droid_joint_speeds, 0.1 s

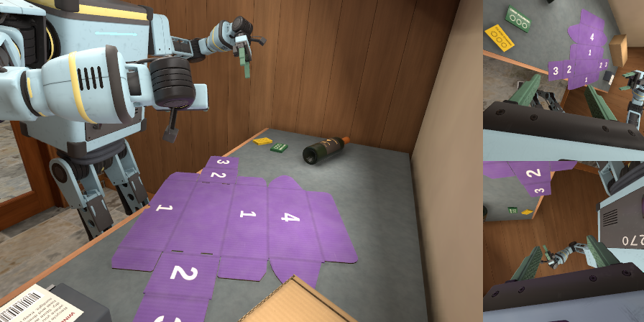R joints 83 48 -72 87 -37 81 -83, 433 -143 289, -39 82 -41, -90 -44 -3, 83. L joints 14 80 17 111 114 -81 31, 390 395 333, 30 -57 -77, 4 -80 60, 82. Torso joints 503. Base. Camera 798 -729 450, -31 86 -41, 93 36 3

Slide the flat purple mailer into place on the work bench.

[-0.52, 0.51, 0.12, 0.27, 0.64, -0.87, 0.69, 0.30, 0.23, -0.11, -0.45, -0.11, 0.37, 0.41, 0.15, 0.30, 0.000, 0.000, 0.000, 0.00]
